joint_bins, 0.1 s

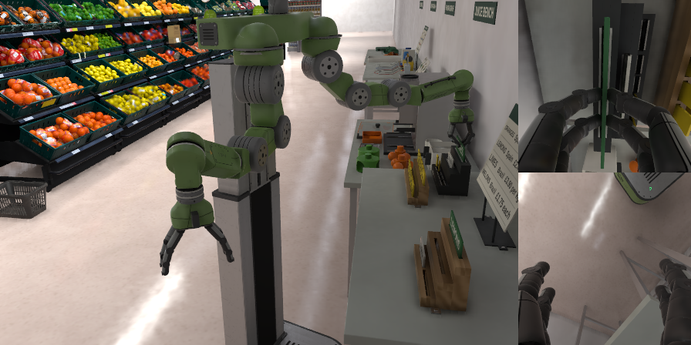R joints 80 -24 95 42 118 151 -13, 148 -589 1067, 0 0 -100, 64 77 0, 126, tips 18 -74 147, 18 74 147, -18 74 147, -18 -74 147. L joints 51 47 28 24 41 -117 7, 474 680 1040, 7 4 -100, -94 -33 -8, 0, tips 18 8 145, 18 -9 145, -18 -9 145, -18 8 146. Torso joints 815. Base. Camera 783 -1265 1601, -52 78 -34, 84 54 -4

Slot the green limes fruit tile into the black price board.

128 128 128 128 128 128 128 255 128 128 128 128 128 128 128 128 128 128 128 128 128 131 124 126 127 129 127 2 128 128 128 128 126 128 128 126 128 128 130 128 128 128 128 128
